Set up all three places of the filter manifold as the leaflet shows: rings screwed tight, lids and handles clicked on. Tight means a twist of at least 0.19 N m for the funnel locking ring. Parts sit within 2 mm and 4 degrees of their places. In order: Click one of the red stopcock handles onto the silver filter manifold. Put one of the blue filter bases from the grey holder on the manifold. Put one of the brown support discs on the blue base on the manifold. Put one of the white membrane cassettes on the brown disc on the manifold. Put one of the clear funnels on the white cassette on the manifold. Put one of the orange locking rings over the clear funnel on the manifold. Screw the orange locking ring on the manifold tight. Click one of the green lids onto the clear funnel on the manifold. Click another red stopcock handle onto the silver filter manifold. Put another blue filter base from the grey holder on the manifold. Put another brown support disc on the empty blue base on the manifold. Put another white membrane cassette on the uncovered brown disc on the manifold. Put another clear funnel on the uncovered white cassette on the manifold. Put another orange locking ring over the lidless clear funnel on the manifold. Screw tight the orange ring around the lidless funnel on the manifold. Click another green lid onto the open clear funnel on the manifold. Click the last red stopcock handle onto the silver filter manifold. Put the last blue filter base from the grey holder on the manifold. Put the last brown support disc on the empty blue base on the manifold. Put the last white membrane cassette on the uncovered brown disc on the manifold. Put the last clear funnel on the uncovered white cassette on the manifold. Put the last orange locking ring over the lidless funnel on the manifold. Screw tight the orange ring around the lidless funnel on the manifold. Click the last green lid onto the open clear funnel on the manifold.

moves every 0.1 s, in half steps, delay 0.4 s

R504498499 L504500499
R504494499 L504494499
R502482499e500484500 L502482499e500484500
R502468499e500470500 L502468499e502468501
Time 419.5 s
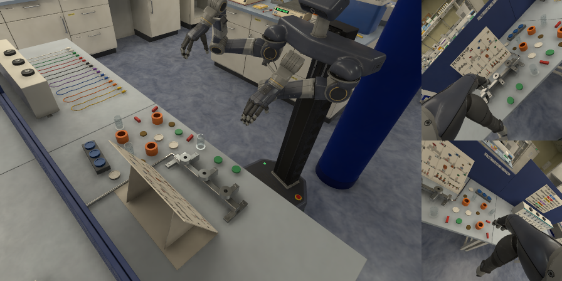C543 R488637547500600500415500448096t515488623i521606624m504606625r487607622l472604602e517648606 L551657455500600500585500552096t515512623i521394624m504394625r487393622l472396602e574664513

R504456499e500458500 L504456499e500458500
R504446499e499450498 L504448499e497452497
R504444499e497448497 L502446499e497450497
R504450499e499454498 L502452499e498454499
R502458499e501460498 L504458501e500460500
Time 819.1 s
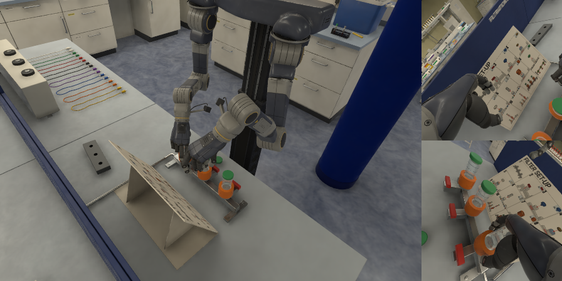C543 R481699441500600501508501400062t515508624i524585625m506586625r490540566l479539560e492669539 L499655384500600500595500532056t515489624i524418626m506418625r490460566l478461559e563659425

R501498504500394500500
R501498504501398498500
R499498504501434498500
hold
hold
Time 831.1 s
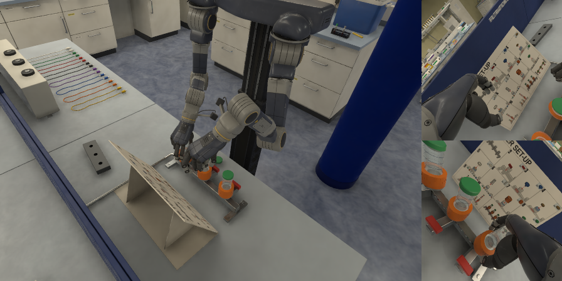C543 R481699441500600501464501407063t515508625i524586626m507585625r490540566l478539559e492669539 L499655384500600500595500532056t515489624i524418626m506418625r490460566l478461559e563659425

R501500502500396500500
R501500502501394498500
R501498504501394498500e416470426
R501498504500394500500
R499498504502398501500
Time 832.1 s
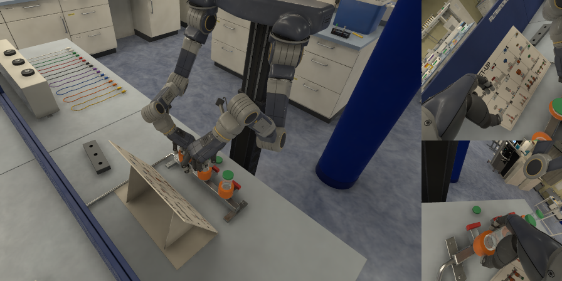C543 R481699440500600500600500496063t515508625i524586626m507585625r490540566l479539560e466659512 L498655384500600500595500532056t515489624i524418626m506418625r490460566l478461559e563659425

R499500502
Rt500506500i500494500m500493500
Rt500511500i500488500m500488500
Rt500511500i500489500
Rt500500499i499500500m500499500
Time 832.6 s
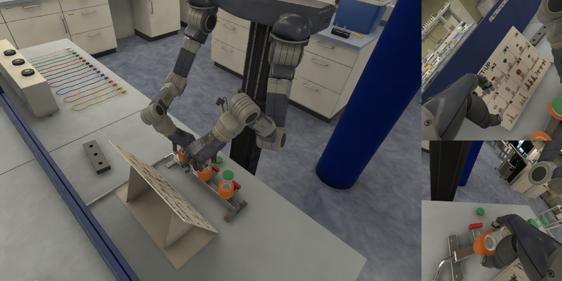C543 R481699441500600500600500498063t515508625i524586626m507585625r490540566l479539560e466659511 L499655384500600500595500532056t515489624i524418626m506418625r490460566l478461559e563659425

Rt501507499i499498499m500497499r500500499l500500499
Rt501515498i499495499m499494498r500500497l500500497
Rt501519498i499492499m499492498
Rr500500497l501500497
R501498502500516500500t502519498i499490499m500490498r500500497l501501497
R501500502500558500500r500500497
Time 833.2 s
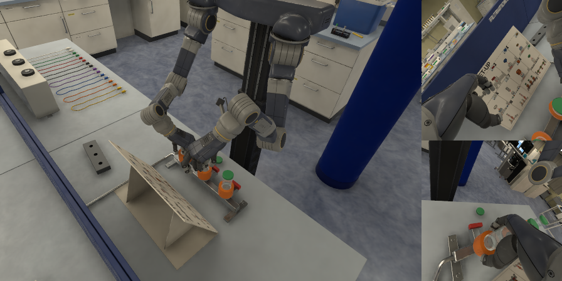C543 R481699441500600500600500498052t515512624i524579625m506579625r490540565l479539559e466659511 L499655384500600500595500532056t515489624i524418626m506418625r490460566l478461559e563659425

R501500502499592502500r500500497l500500498
R501500502499604502500r500500497l500500498
R501500502500606500500
R499500502500606500500r500501498l500501498
R499500502500604500500
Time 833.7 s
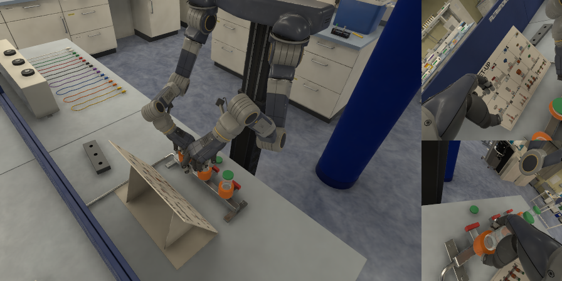C543 R481699441500600500592500460051t515513624i523579625m506578625r490540560l479540554e472664520 L498655384500600500595500532056t515489624i524418626m506418625r490460566l478461559e563659425

R499500502499600502500
R501500502499596502500r500501499l500501499
R501500502499592502500
R501500502499590502500
R501500502501590502500r499501499
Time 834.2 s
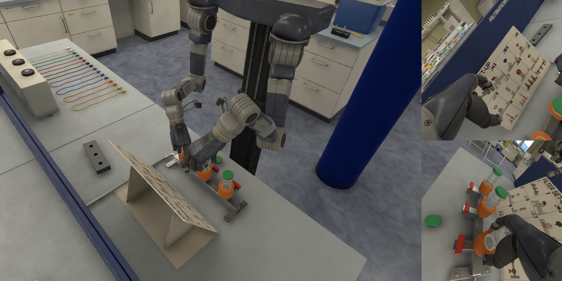C543 R481699440501600501526500403051t514513624i524579625m506578625r490541558l479541552e488669535 L499655384500600500595500532056t515489624i524418626m506418625r490460566l478461559e563659425

R501500502502590501500
R499500502500594500500
R499500504499602502500
R499500504502606501500
R499500504502608501500t508518498m499489497r500501499
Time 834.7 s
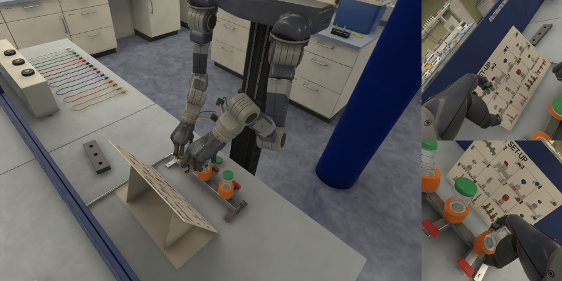C543 R481699441501600500443500418051t514513624i524579625m506579626r490542556l478542551e492670539 L498655384500600500595500532056t515489624i524418626m506418625r490460566l478461559e563659425

R499498504500588500500t513518498
R502496501500546500500t517518498
Rt520518498m499492498
hold
hold
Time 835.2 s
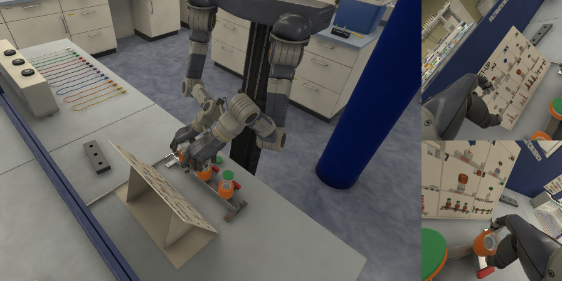C543 R481699441500600500400500498049t505514623i525578625m507578625r490543556l478542551e485666517 L498655384500600500595500532056t515489624i524418626m506418625r490460566l478461559e563659425

R500500500500500500500i497490498
hold
hold
hold
Rt514516498m500494499
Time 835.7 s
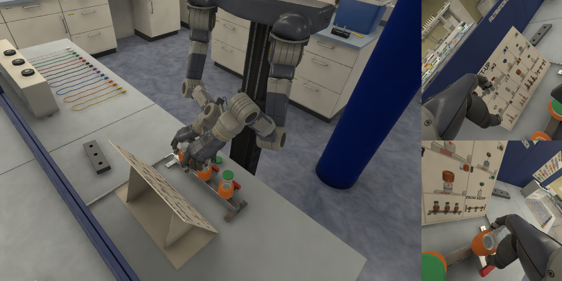C543 R481699442499600501400499509047t507515624i524578625m506576625r490543556l478542551e486665512 L498655384500600500595500532056t515489624i524418626m506418625r490460566l478461559e563659425

R500498494t508508500i499495500m500497500
R501496490496504499500t500499500i500501500m500501500
R501496490t500498500i500502500m500502500
Rt502497500i500503500m500503500
Rt502497500i500504500m500503500
Rt505495501i500505500m500507500r500498502l500499502
Rt507496501m501507500r500499504l500499503
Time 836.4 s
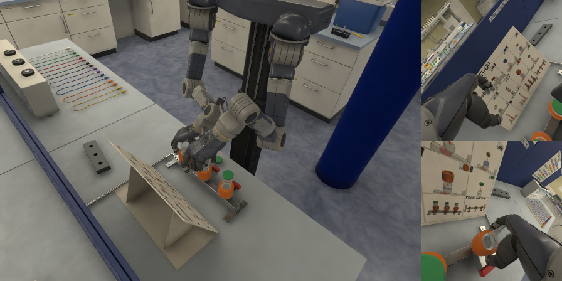C543 R481699441499600501401499510051t505513623i524580625m505577625r490543556l478542551e486664512 L498655384500600500595500532056t515489624i524418626m506418625r490460566l478461559e563659425

Rt506498501m501504500r500497505l501497504
Rr500499506l501499505
Rt502501500
Rr500501503l500500503
R499498502r500500502
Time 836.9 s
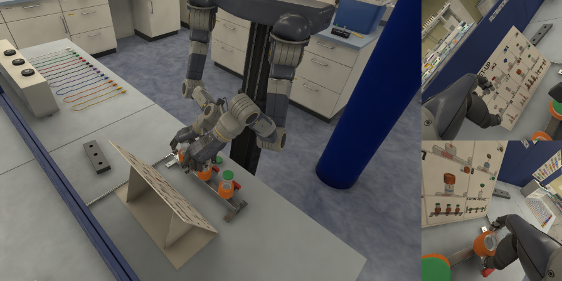C543 R481699441500600500401500510064t513507624i524585625m506586625r490541560l478540554e486664511 L499655384500600500595500532056t515489624i524418626m506418625r490460566l478461559e563659425

Rr500500502l500500502
R501496502
R501486502
R501470502
R499456502e517500493
R500448500498498499500e551504497
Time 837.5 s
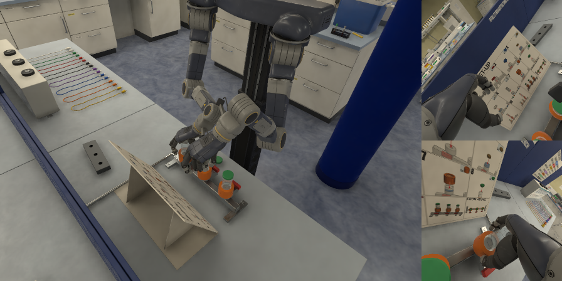C543 R481699441500600500401500510063t514508624i524585625m506586625r490540565l478539559e486664511 L499655384500600500595500532056t515489624i524418626m506418625r490460566l478461559e563659425

R501448502e570502498
R501450504500498500500e566496495
R500452506502488501500e547496498
R499454504502476501500e520500504
R501458504499468502500
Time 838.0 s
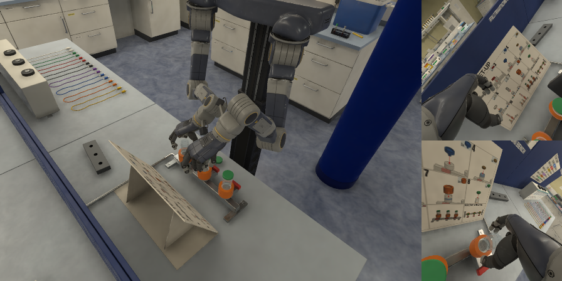C543 R481688440500600499400500509063t514508624i524585625m506586625r490540566l478539560e491664510 L498655384500600500595500532056t515489624i524418626m506418625r490460566l478461559e563659425

R506462506499466502500
R516470509500464500500
R528478513500464500500
R533488514500466500500
R536496513500466500500
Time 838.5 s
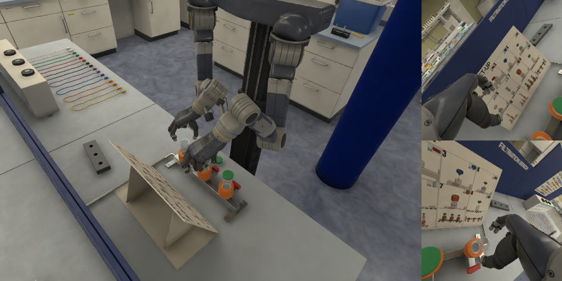C543 R481676441500600500401500490063t514508624i524585625m506586625r490540566l478539560e501664511 L499655384500600500595500532056t515489624i524418626m506418625r490460566l478461559e563659425

R536498513500466500500
R535500515501464498500
R535504515499464498500
R535506515498466499500
R535506515500466500500
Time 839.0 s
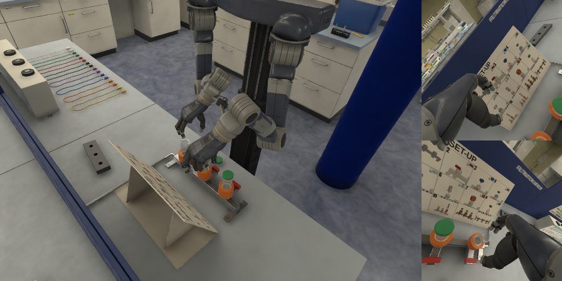C543 R489672443499600500410499457063t514508624i524585625m506586625r490540566l478539560e499666516 L499655384500600500595500532056t515489624i524418626m506418625r490460566l478461559e563659425

R535506515500466500500
R535508515500466500500
R533512514500466500500
R531514514501464498500
R531516514501464498500
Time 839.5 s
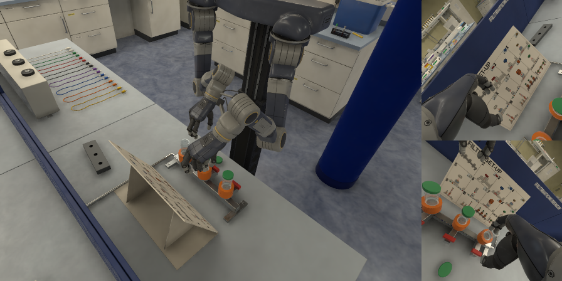C543 R499673447500600500429500430063t514508624i524585625m506586625r490540566l478539560e498668524 L499655384500600500595500532056t515489624i524418626m506418625r490460566l478461559e563659425

R529520513498466499500
R529522513498466499500
R526524510500466500500
R524528509500466500500
R522530511500466500500
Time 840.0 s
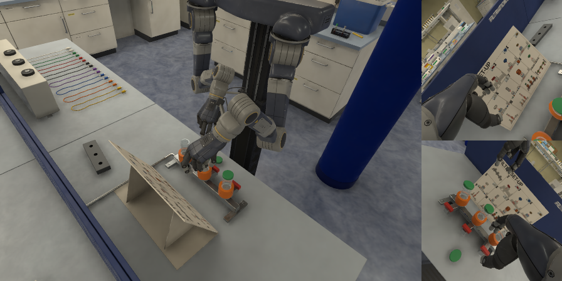C543 R508677450500600500456500410063t514508624i524585625m506586625r490540566l478539560e495669533 L499655384500600500595500532056t515489624i524418626m506418625r490460566l478461559e563659425

R518530510499466498500
R515532507499464498500
R513534506500464500500
R510536507500466500500
R509536505498466499500
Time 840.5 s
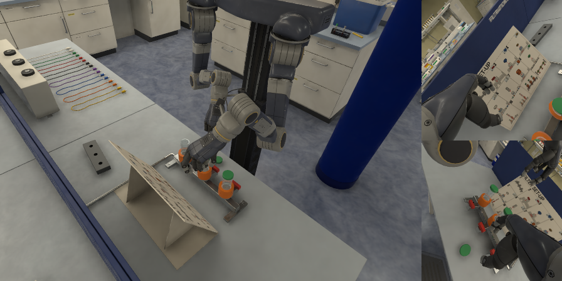C543 R516686452500600500491500400063t514508624i524585625m506586625r490540566l478539560e492669544 L499655384500600500595500532056t515489624i524418626m506418625r490460566l478461559e563659425

R507536504498466499500
R505536504500466500500
R503532505500470500500
R501522502500478500500
R501512502500488500500
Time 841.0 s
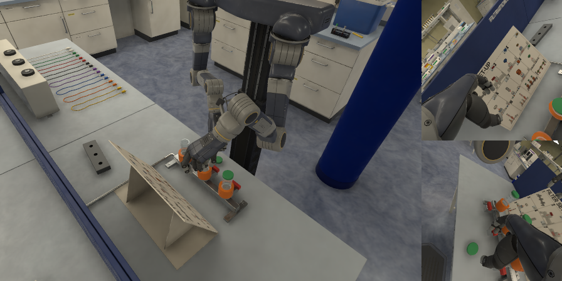C543 R518696453500600500525500403063t514508624i524585625m506586625r490540566l478539560e492669549 L499655384500600500595500532056t515489624i524418626m506418625r490460566l478461559e563659425

R501504502
hold
hold
hold
R499516504t501501500i500498500m500498500
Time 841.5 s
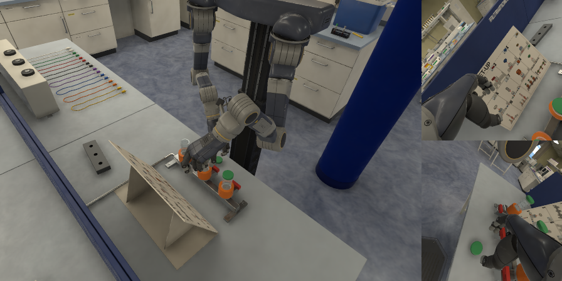C543 R519701453500600500541500409063t514508624i524585625m506586625r490540566l478539560e493669549 L498655384500600500595500532056t515489624i524418626m506418625r490460566l478461559e563659425

R496536505t501503500m500499500
R499550504t501508500i500496500m500496500r500500499l501500498
R499556502t500502500i500499500m500499500r500499500l501500500
R501560502r500500501
R501556502r500500501l500500501
R499540502
R499522502t500499500
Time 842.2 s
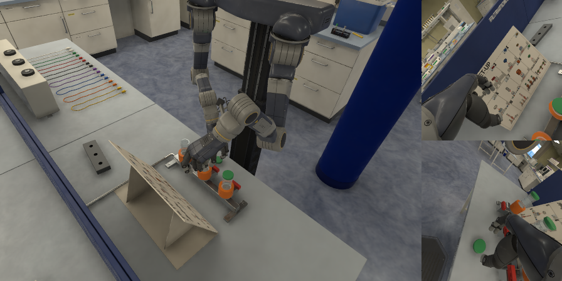C543 R518710453500600500541500409055t516513624i524582625m506583625r490540565l479539559e492668552 L499655384500600500595500532056t515489624i524418626m506418625r490460566l478461559e563659425

R499508504
R501502504
hold
hold
Rt500508500i500491500m500492500
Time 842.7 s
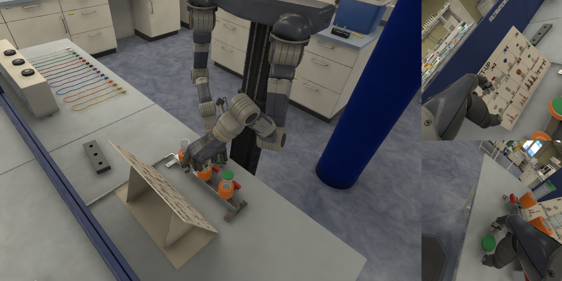C543 R518721453500600500541500409057t515511624i524583625m506583625r490540566l479539560e492668552 L499655384500600500595500532056t515489624i524418626m506418625r490460566l478461559e563659425

Rt500512500i500488500m500488500
Rt500512500i500488500m500488500
Rt500510500i500489500m500489500
Rt500499500i500499500m500499500
Rt500505499i499499499m500499499r500500499l500500499
Rt501512497i499497499m500497498r500500497l500500497
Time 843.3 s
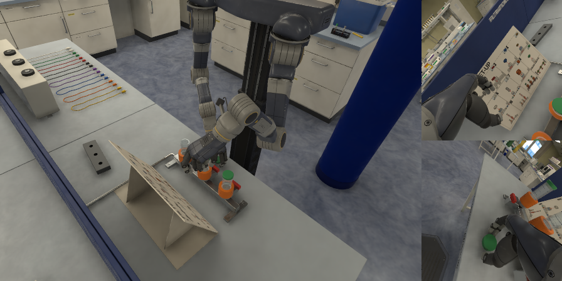C543 R518721453500600500541500409044t515517625i524575625m506576625r490540566l479539560e492668553 L499655384500600500595500532056t515489624i524418626m506418625r490460566l478461559e563659425

Rt501515497i499495499m500494498l501500497
Ri499494499r500500497
Rt501514497i499491498m499491498r500500497l501501498
Rl500500498
Rr500500497l500500498
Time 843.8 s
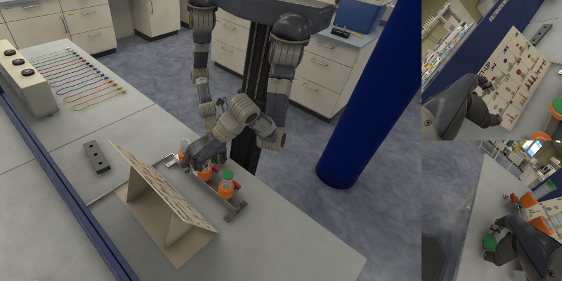C543 R518721453500600500541500409036t515521624i523571625m507572625r490540565l479539558e492668552 L499655384500600500595500532056t515489624i524418626m506418625r490460566l478461559e563659425

Rl500500498
Rr500501497l500501498
R499490502
R499472502500502500500r500501498l500501498
R498446499500508500500
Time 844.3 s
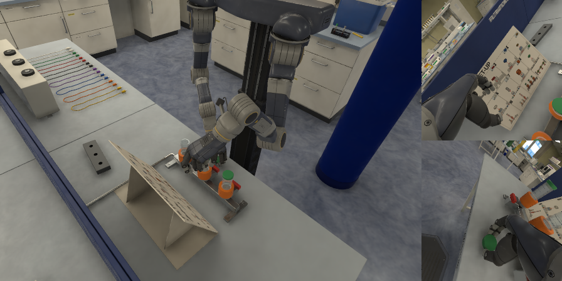C543 R518721453500600500541500409034t515522624i523570625m506571625r490540560l479540554e492668553 L499655384500600500595500532056t515489624i524418626m506418625r490460566l478461559e563659425

R496422499500514500500
R492408500500520500500t500515497r499501499l500501499
R486406498500520500500
R479408494500520500500
R469410491500520500500r500501499
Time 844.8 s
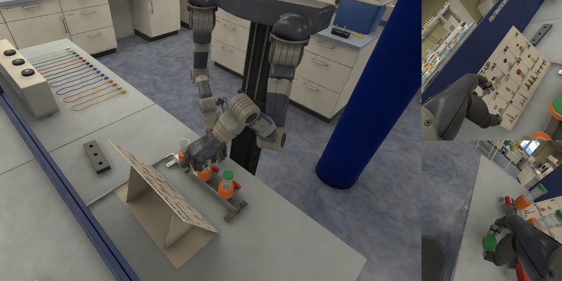C543 R518710453500600500536500407034t515521624i523570625m506571625r490541557l478541552e492668552 L499655384500600500595500532056t515489624i524418626m506418625r490460566l478461559e563659425

R460414488502520501500
R448422484502520501500
R439432479500520500500
R430444477500520500500
R422458474500520500500
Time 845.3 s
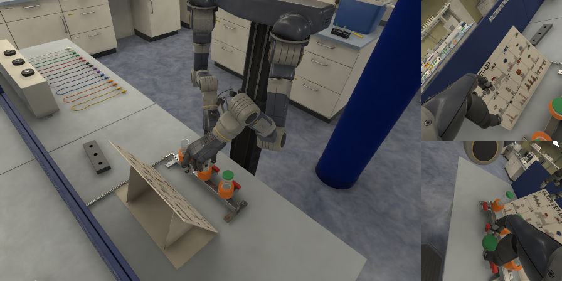C543 R512687451500600500519500402034t515521624i523570625m506571625r490542556l478542551e493669547 L499655384500600500595500532056t515489624i524418626m506418625r490460566l478461559e563659425

R416470472500520500500e506496445
R423482477499516502500
R441490482499512502500
R461496490499510502500
R484498497
